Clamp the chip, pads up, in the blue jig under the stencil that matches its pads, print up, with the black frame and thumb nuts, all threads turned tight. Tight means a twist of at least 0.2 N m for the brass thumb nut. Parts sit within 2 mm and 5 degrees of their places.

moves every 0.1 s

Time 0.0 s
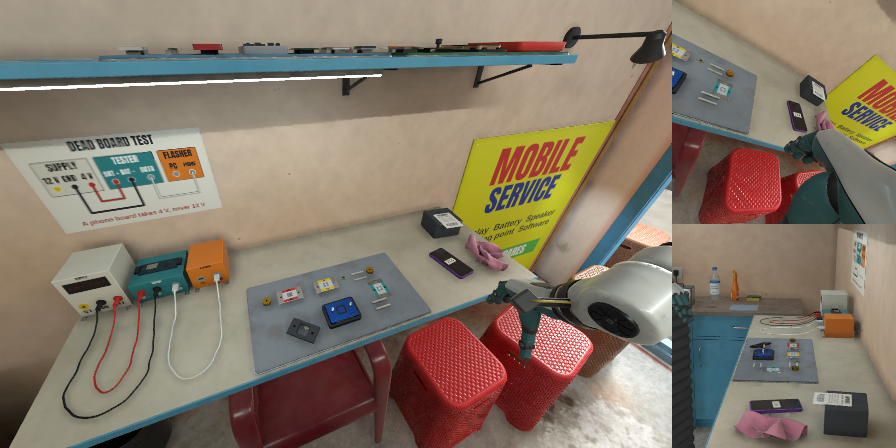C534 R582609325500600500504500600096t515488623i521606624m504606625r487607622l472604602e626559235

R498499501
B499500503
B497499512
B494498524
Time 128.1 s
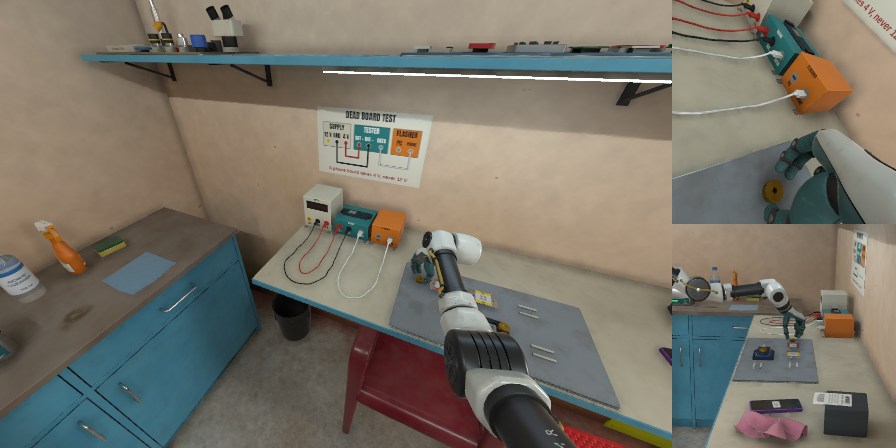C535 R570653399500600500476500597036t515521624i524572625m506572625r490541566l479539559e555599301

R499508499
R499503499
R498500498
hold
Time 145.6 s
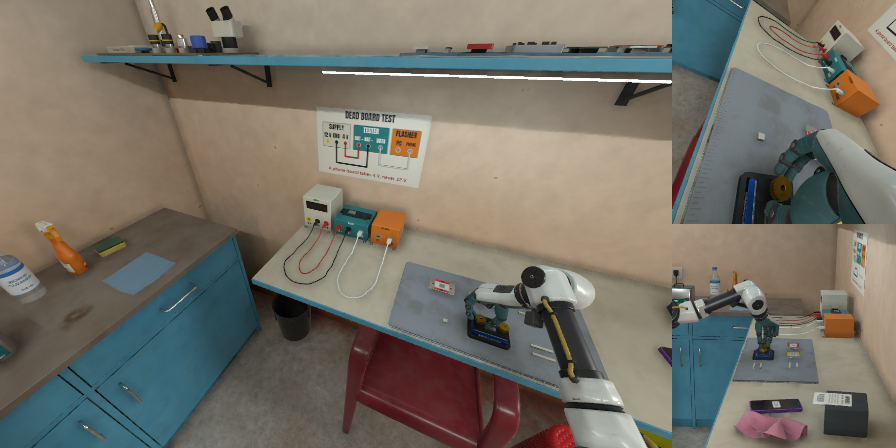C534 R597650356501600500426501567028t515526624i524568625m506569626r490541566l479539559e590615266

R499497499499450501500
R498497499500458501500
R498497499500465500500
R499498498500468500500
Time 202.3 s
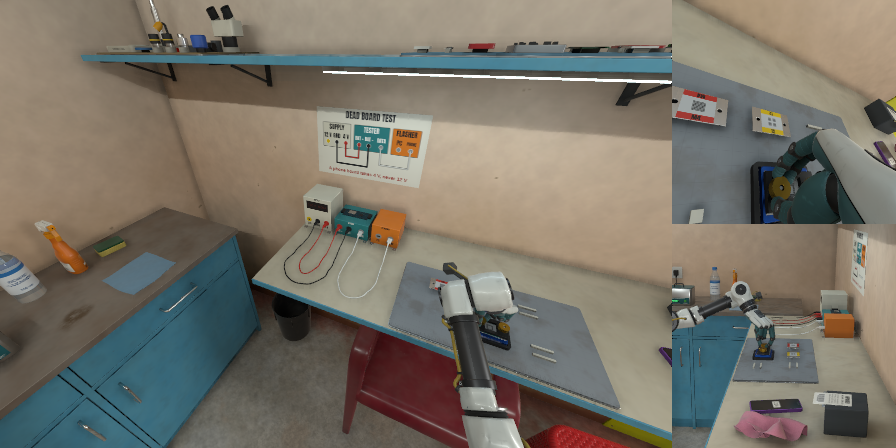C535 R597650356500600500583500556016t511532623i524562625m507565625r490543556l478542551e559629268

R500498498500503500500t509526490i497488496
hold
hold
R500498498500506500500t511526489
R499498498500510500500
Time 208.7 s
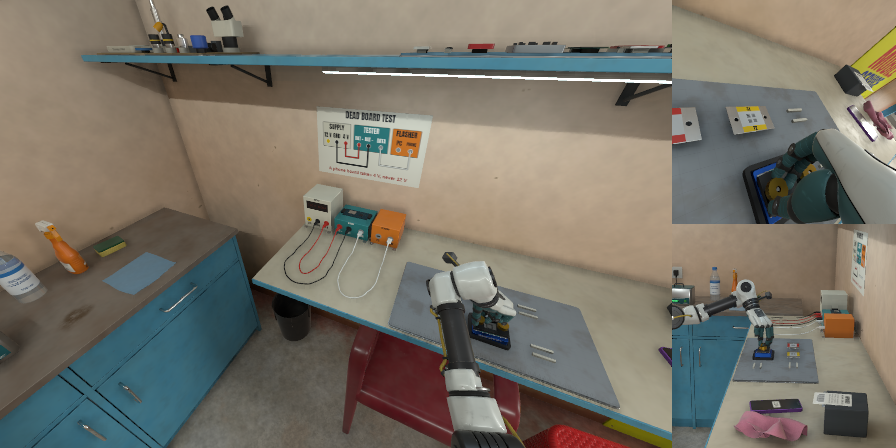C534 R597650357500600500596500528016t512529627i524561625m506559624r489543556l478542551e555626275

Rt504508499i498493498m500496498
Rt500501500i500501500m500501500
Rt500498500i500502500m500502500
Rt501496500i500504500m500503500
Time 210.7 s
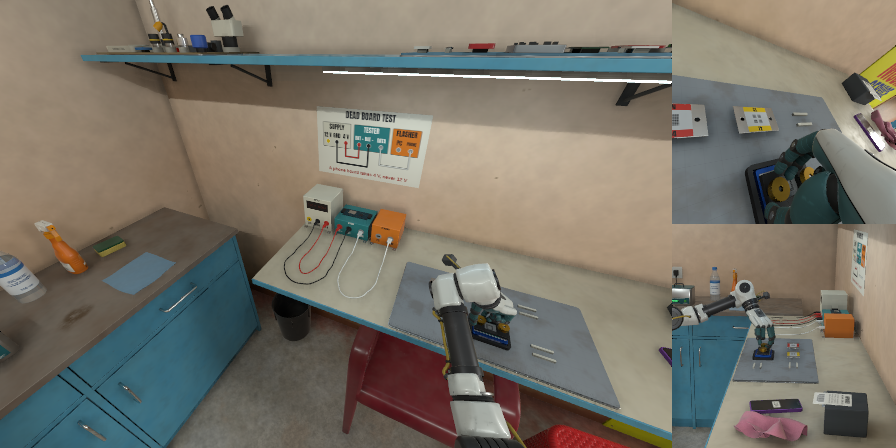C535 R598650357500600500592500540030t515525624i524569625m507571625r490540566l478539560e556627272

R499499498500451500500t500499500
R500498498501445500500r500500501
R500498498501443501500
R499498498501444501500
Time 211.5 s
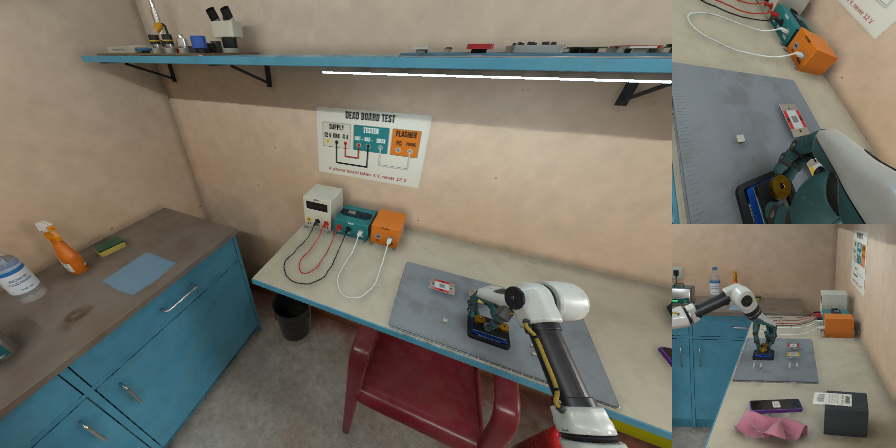C534 R597650356501600499463501593030t515524624i524569625m507570625r490540566l479539560e588620260

R501497500501449501500
R500497500501451501500
R499497501500455501500
R499498500500460500500
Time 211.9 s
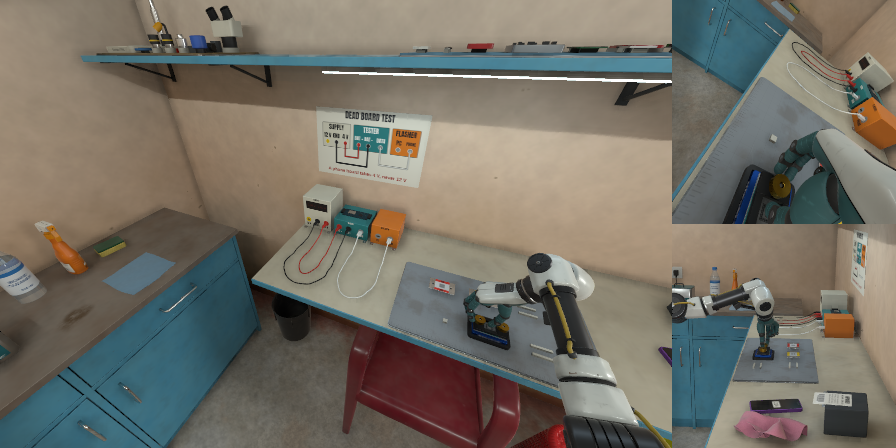C535 R598650356500600500411500546030t515524624i524569625m507570625r490540566l479539560e588609276

R499497499500465500500
R498497499500478500500
R498497499500492500500
hold
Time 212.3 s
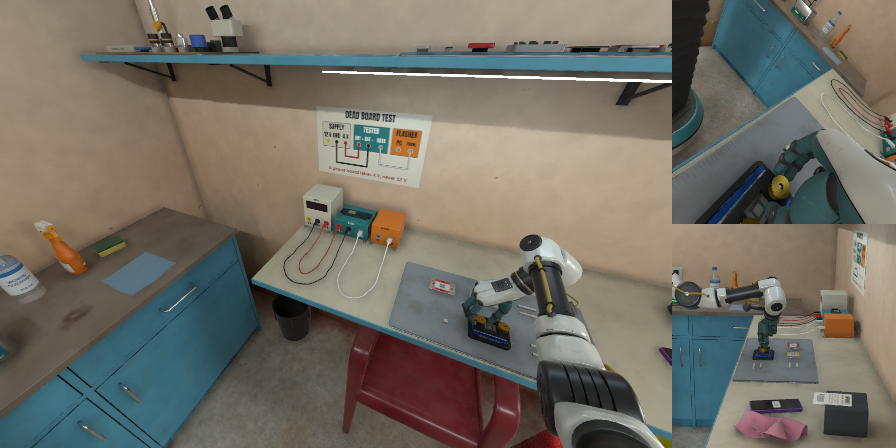C535 R598650356499600500401499514030t515524624i524569625m507570625r490540566l479539560e584601287

hold
hold
hold
hold
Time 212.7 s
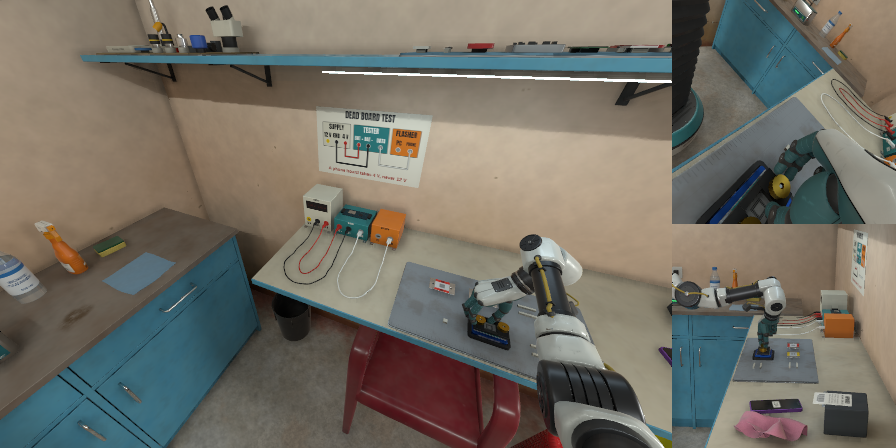C535 R598650356500600500401500514030t515524624i524569625m507570625r490540566l479539560e584601288

R498497499
hold
hold
hold
R498499498t500512500i500488500m500488500
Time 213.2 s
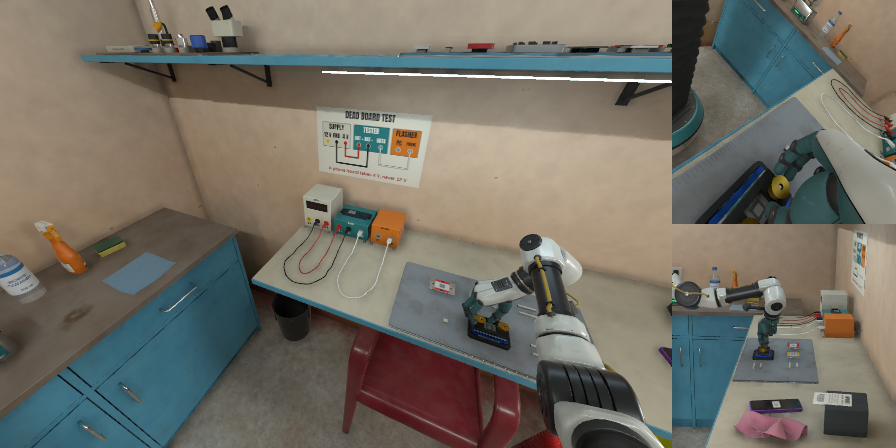C535 R598650356500600500401500514030t515524624i524569626m507570625r490540566l479539560e584601288

R498499498500499500500
Rt500509500i500494500m500491500
R500499498t501507497i499498498m499499497r500500499l500500499
Rt502518493i498493496m499494495r500500497l500500498
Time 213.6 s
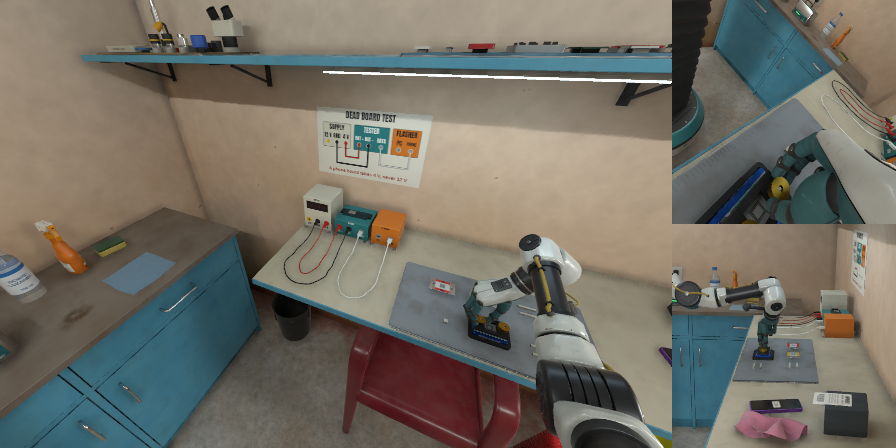C535 R598650356500600500401500513020t515530625i524564626m507565626r490540566l479539559e584601288

Rt503528488i497487495m499489493l500500497
R500498498500502500500t503526489i498486495m499487494r500500497l501500497
R500497498500505500500t502526490i497484495m499485494r500500497
R501498498500507499500r500500497l501501497
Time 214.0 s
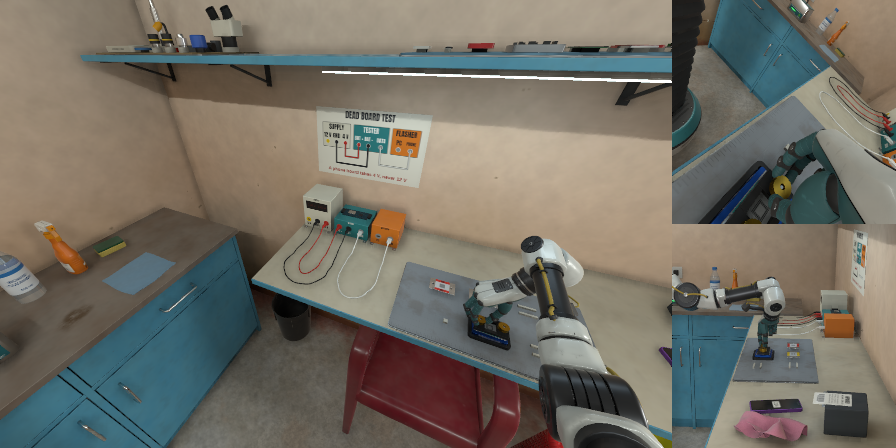C535 R598650356499600500402499518017t515532624i524563625m505565625r490540562l479539556e585602286

R501498498500508499500r500500497
R502498498500510500500r500500497l500500498
R502498498500512500500m500484494r500501497l500500498
R502498498500512500500
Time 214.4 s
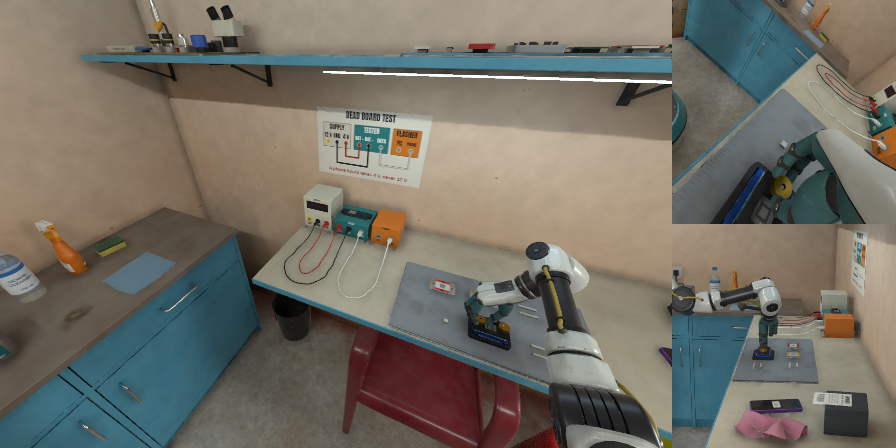C535 R599650356499600500405500532017t512533623i524564626m505566625r490540558l479540553e587605282

R501498498500512499500
R501498498500512499500t507524490m500483493r499501498l500501499
R501498498501512499500
hold
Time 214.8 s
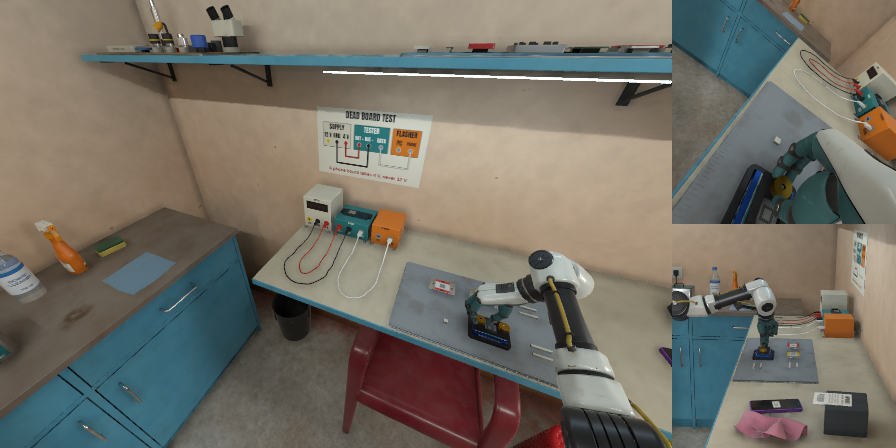C535 R598650356499600500411500545016t511533623i524563626m506566625r490541557l479540552e589609276

R502498499500503500500r500502499l500501499
R502498499
hold
R502498499500501499500t510524490i497484494
R502498499500505499500
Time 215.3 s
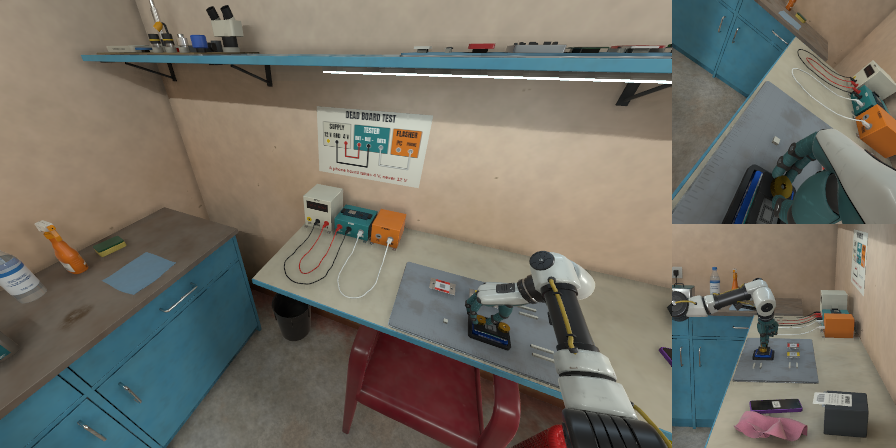C535 R599650356499600500412499547016t511534623i524563626m506567626r490543556l478541551e590609275

R502498499500509499500
R502498498500510499500
R502498499500509499500
R502498499500507499500
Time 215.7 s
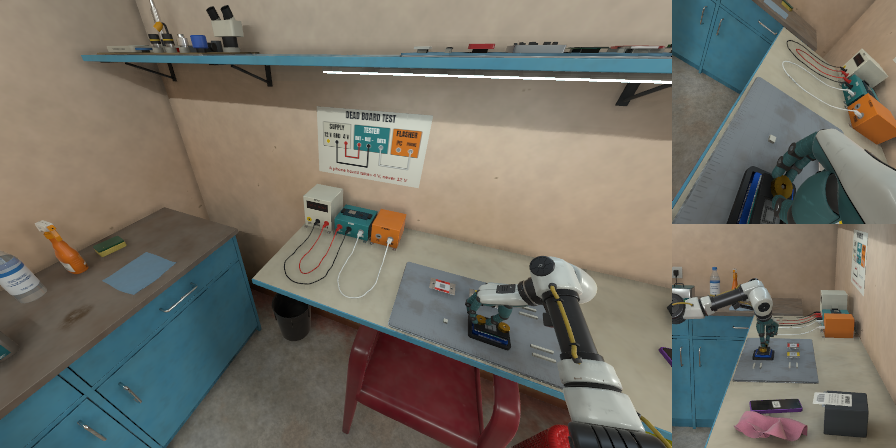C535 R598650356499600500417499556016t511534623i524563625m506567626r490543556l478541551e591611272

Rt512524490m499482492
hold
hold
R503498499500507499500
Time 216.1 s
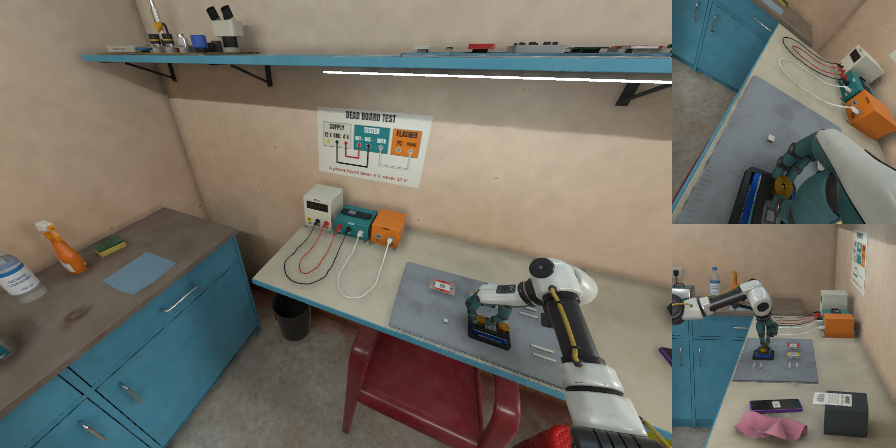C535 R598650356499600500419499559016t511534623i524563625m505567626r490543556l478541551e591612271

R503498499500512499500
R503498499500509499500t513524490m500481492
hold
hold
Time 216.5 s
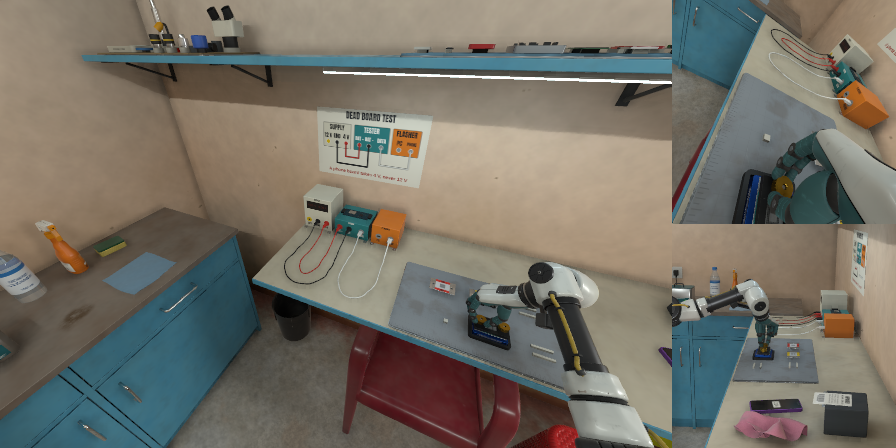C534 R598650356499600500425499567014t519535623i524561625m506567626r490543556l478541551e592613268

R503498500
Rt499518493m499480491
Rt496515494
Rt493513494i499491496m500486494
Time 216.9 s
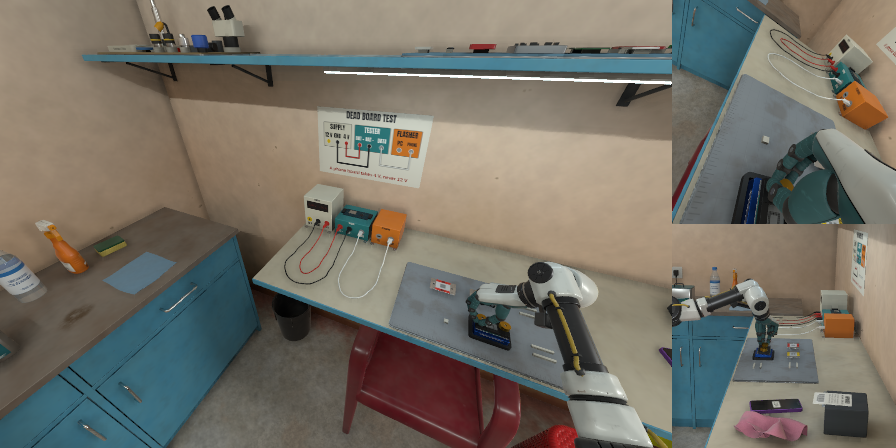C534 R598650356499600500426499567001t526545620i523557624m504564625r490543556l478541551e592613268

hold
Rt493509496i499494497m501488495r500500501l500500501
R503500499t493495502i499502500m501496498r500499502l501499503
R501500499t491480505i501512502m501505500r500498505l501498507
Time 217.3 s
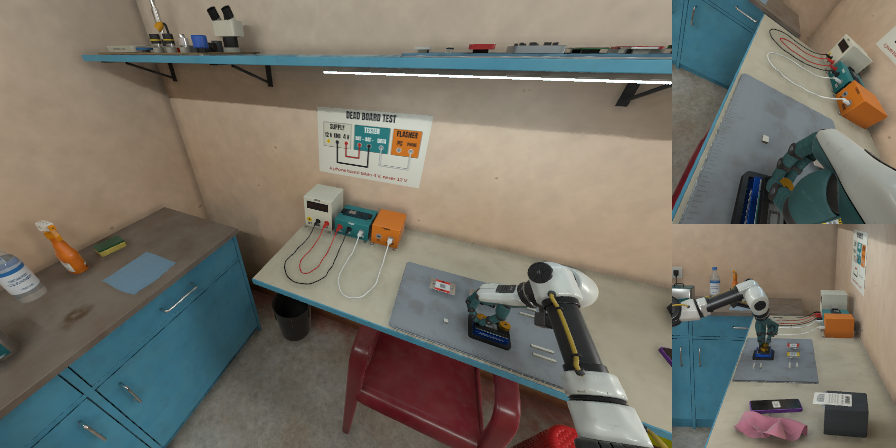C534 R598650356499600500426499567004t526544620i523560624m506566625r490542557l478541553e592613268

R499499498t490475505i501514502m501508500r500498508l500499505
Rt488474504i500514501m501508500l500499503
Rt493485501i499507500m500504500r500499505l500500502
R497498500t498496500i500502500r500500502
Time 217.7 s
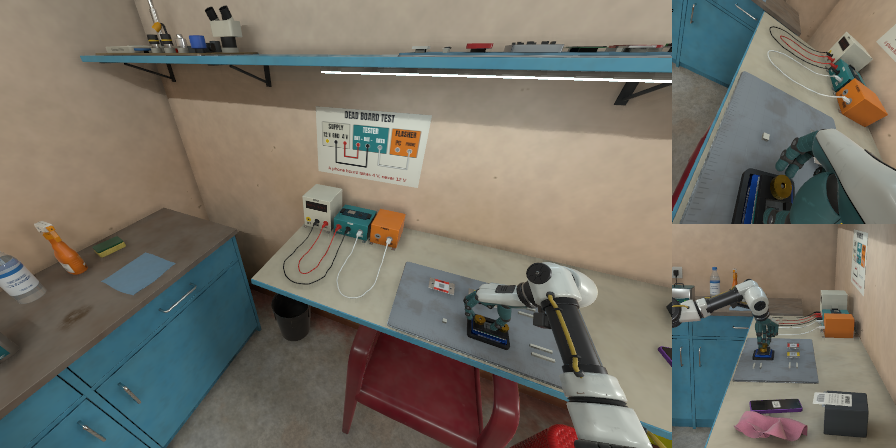C535 R598650356500600500426500567041t514518625i524574625m507574625r490540565l478539557e590614268

Rt500502500i500499500l500500502
Rt501503500m500499500
Rl501500501
R500498499
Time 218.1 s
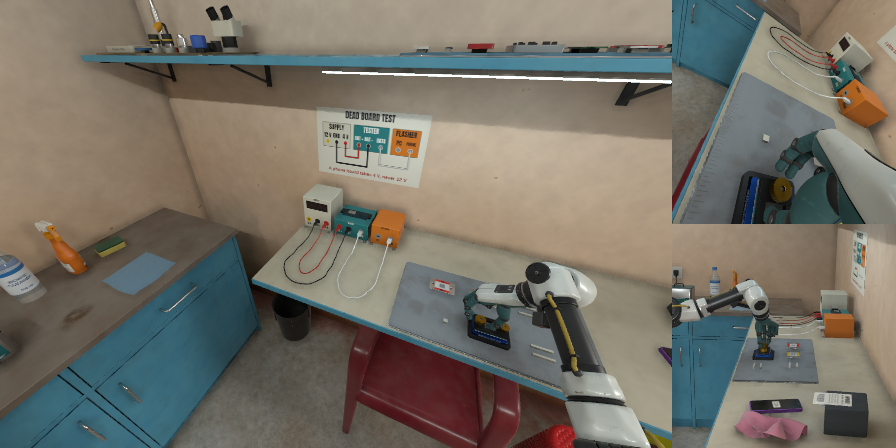C535 R597650356500600500426500567039t515520625i524574625m506574625r490540566l478539559e591614268

hold
hold
hold
Rt500512500i500489500m500488500
R499497500i500488500
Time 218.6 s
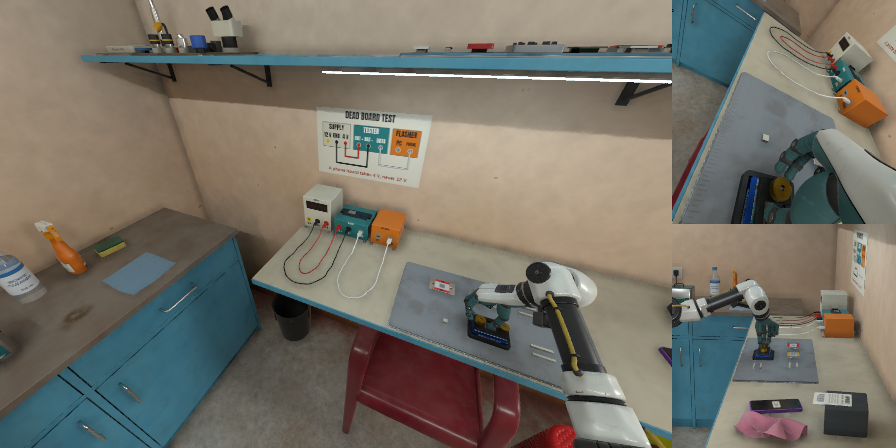C535 R598650356500600500426500567027t515525625i524568626m506568626r490541566l479540559e591613268

Rt500512500i500488500m500488500
R500498499t500501499i500500499m500499499
Rt501512496i499497498m499494496r500500498l500500499
Rt503523491i498492496m499489494r500500497l500500497
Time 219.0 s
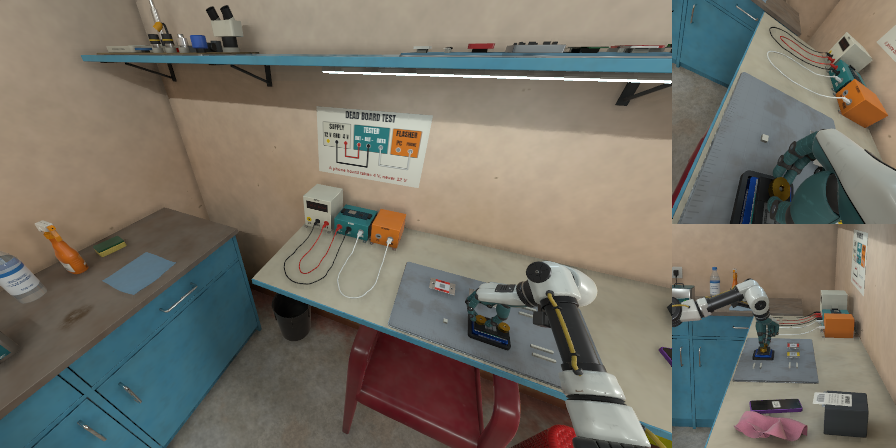C535 R598650356500600500426500567019t515531624i524564625m506566625r490541565l479540559e591613268

Ri498490497
Rt501518493m500488495r500500497l501500497
Rt501519493i498489497m500486495r500500497
Rt502522492i498488497m500485494l501501498
Rt502525490i498487496m499484493r500500497l500500498
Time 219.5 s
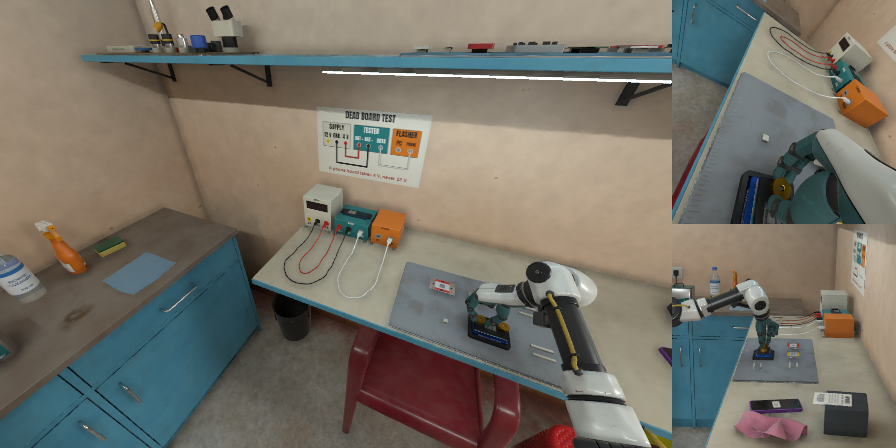C535 R598650356500600500426500567017t515532624i523562625m506565625r490540560l479540554e591613268

Rl500500498
Rr500501497l500500498
R500499499l500501498
R500500499
Rr499501498l500501499
R500500500
hold
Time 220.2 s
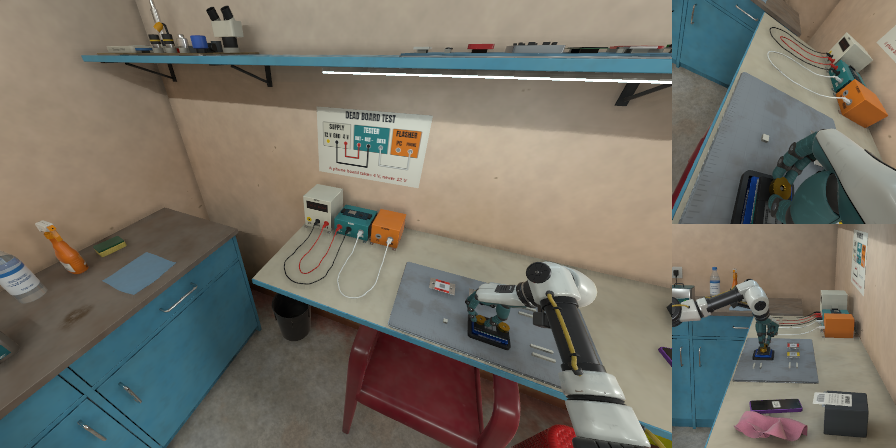C534 R598650356500600500426500567017t515532623i523562625m506565625r490542556l478541552e591613269

hold
R500501499
R500502499
hold
hold
R500503500
hold
R500503499
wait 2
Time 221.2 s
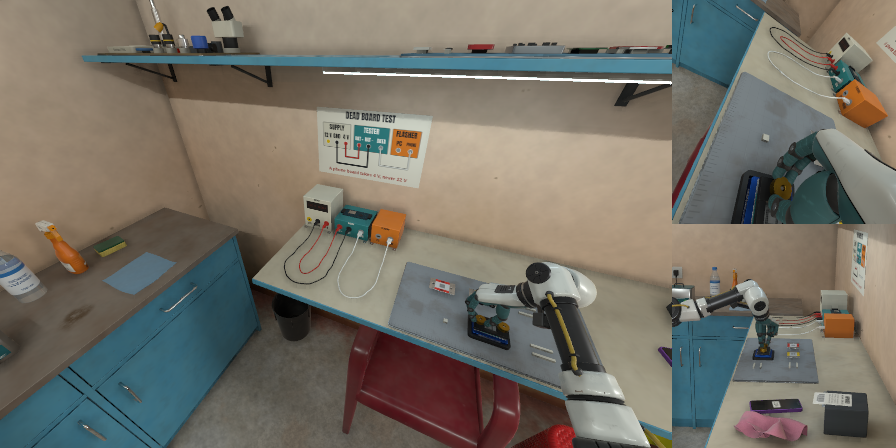C534 R598650356500600500426499567016t515532623i523562625m506565625r490542556l478541551e591613269

R500504499t501525490m500485494r500501499
R500505499
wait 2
R500501500t500513496i499494498m500492497
R500498500t501500500i500500501m500499500
R500497500t500498500i500502500m500502500
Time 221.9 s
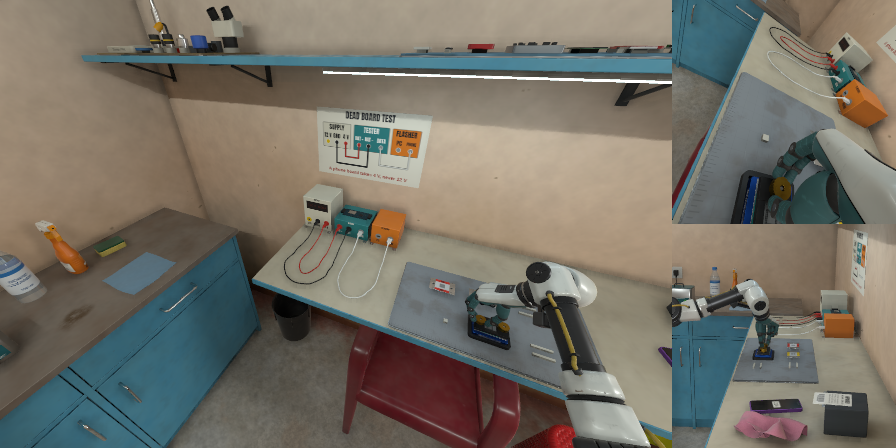C534 R598650356500600500426500567019t515530624i524564626m506566625r490542556l478541551e591613269

Rt500496500i500504500m500504500
R499497499t499489500i500510499m500510499r500499502l500499502
R499496499t500478500i500518500m500521499r500498506l500499504
R497493499500501500500t500481500i500519500m500515500r500499505l500499503
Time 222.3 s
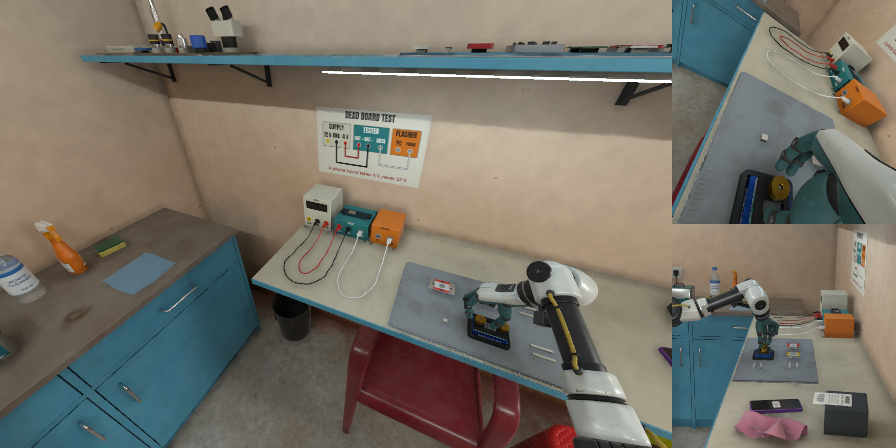C535 R598649356500600500426500568050t515515624i524578625m506582625r490541560l478540554e591613268

R496490500500503500500t500488500i500512500l501499505
R497484500500506500500i500504500r500500502
R498479500500509500500r500500502l501499504
R499477499500517500500r500500502l500500502
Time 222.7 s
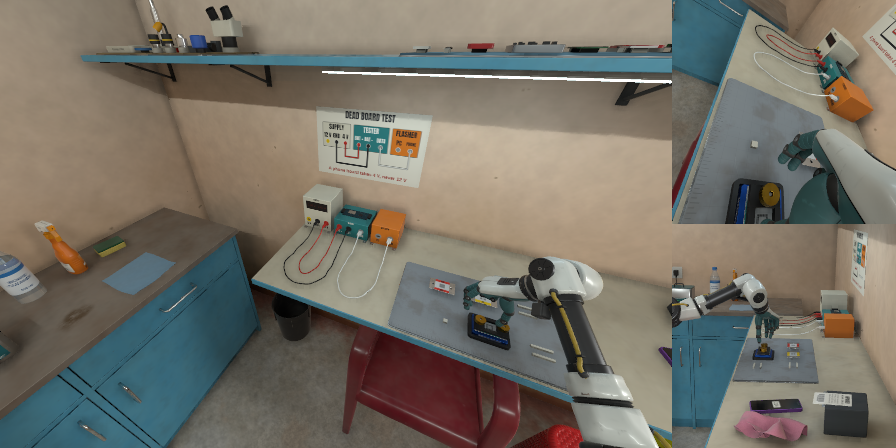C535 R597643356500600500434500576063t515508624i524585625m506586625r490541563l479539559e592613267

R499478498500526500500r500500502
R499480497500533500500r500500502
R497481496500537500500r500500502
R496483494500539500500
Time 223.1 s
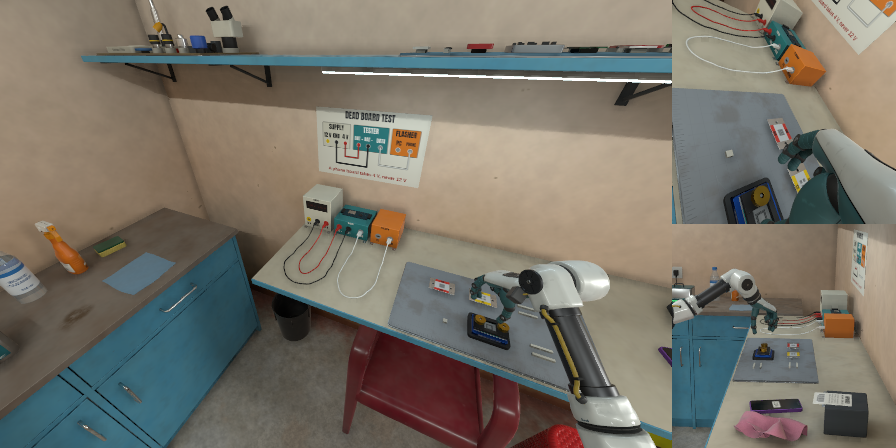C534 R597636356500600500471500596063t515508624i524585625m506585625r490541565l478539559e592617261

R495484492500539499500r500499501
R495485490500537500500
R494486490500534500500
R495488490499527500500
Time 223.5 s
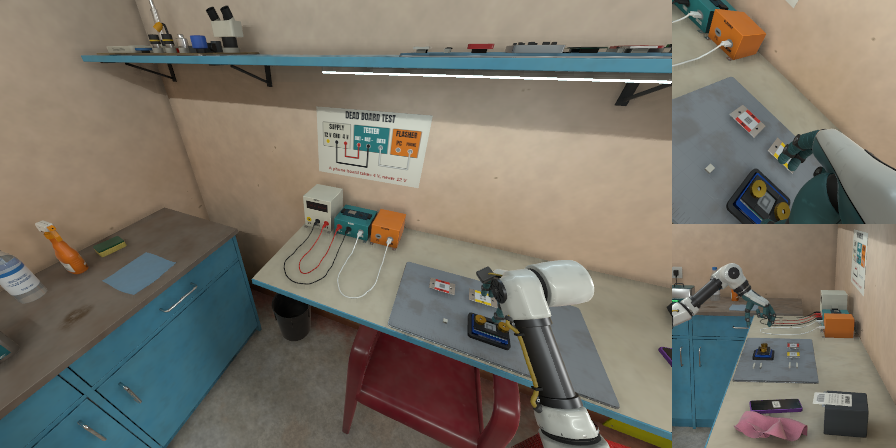C534 R595629352499600501530499595063t515508624i524585625m506585625r490540566l478539559e583623260

R495490491499518500500
R497495494499509499500
hold
hold
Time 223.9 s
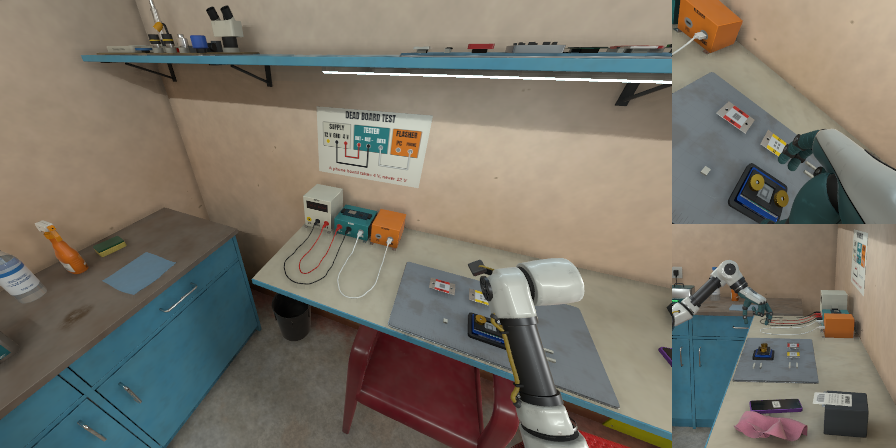C534 R595628350500600500542500591063t515508624i524585625m506585625r490540566l478539559e577625262

hold
hold
hold
hold
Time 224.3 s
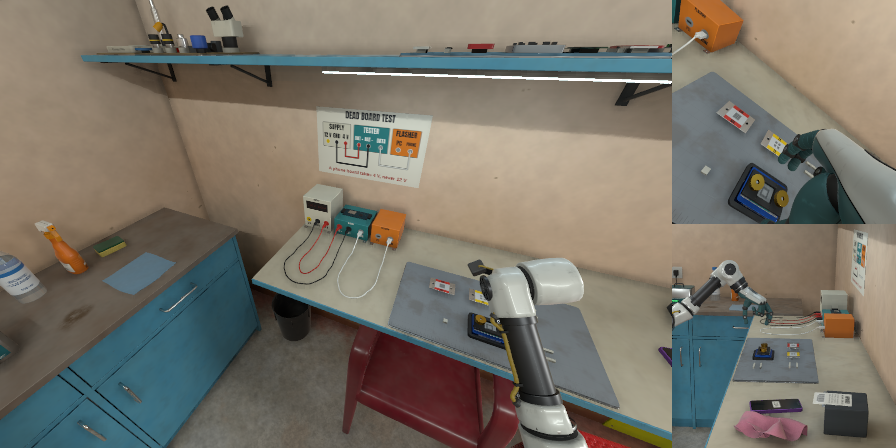C534 R595628350500600500541500591063t515508624i524585625m506585625r490540566l478539559e577625263

hold
hold
hold
hold
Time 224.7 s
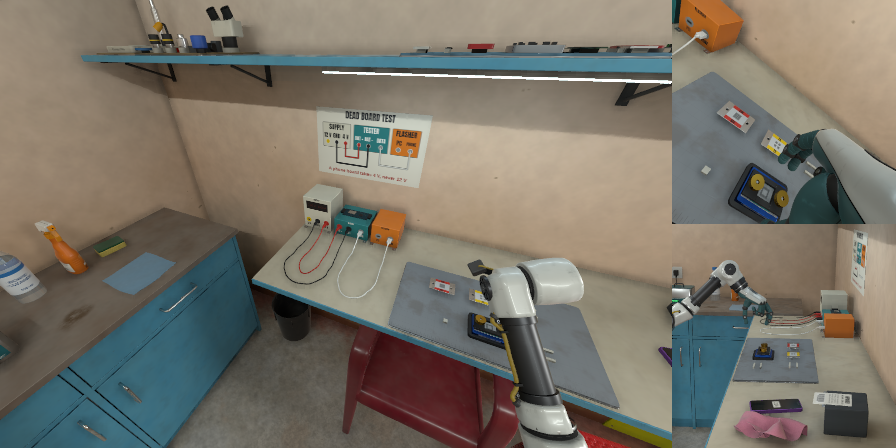C534 R595628350500600500541500591063t515508624i524585625m506585625r490540566l478539559e577625263

done
